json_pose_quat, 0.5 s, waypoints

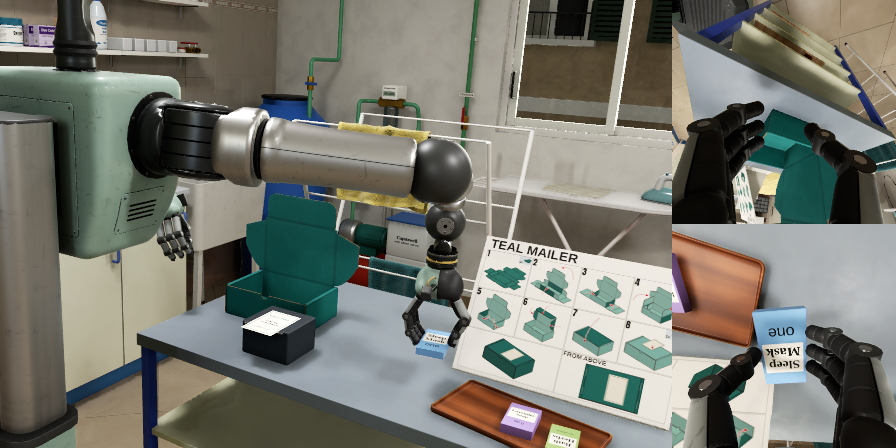R 480 -490 108, 0 0 -100, -13 99 0, 50, tips 0 -35 145, 23 32 146, 0 32 146, -23 33 146. L 544 200 146, 8 -39 -92, 94 34 -7, 45, tips 0 32 145, 23 -31 146, 0 -30 146, -23 -30 147. Base. Camera -708 -869 639, 86 44 -25, 47 -88 5
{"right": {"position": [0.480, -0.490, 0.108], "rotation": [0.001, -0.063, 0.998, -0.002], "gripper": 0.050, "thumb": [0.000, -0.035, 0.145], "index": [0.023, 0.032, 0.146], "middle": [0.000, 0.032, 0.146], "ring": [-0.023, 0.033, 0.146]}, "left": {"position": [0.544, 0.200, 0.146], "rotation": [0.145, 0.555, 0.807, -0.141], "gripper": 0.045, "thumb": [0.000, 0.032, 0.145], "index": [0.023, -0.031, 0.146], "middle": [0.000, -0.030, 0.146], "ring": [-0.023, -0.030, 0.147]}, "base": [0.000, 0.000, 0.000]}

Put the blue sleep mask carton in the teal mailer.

{"right": {"position": [0.569, -0.318, 0.134], "rotation": [-0.003, -0.010, 1.000, 0.000], "gripper": 0.036, "thumb": [0.000, -0.027, 0.143], "index": [0.023, 0.027, 0.145], "middle": [0.000, 0.028, 0.146], "ring": [-0.023, 0.028, 0.146]}, "left": {"position": [0.544, 0.201, 0.146], "rotation": [0.146, 0.555, 0.807, -0.141], "thumb": [0.000, 0.033, 0.145], "ring": [-0.023, -0.031, 0.147]}}
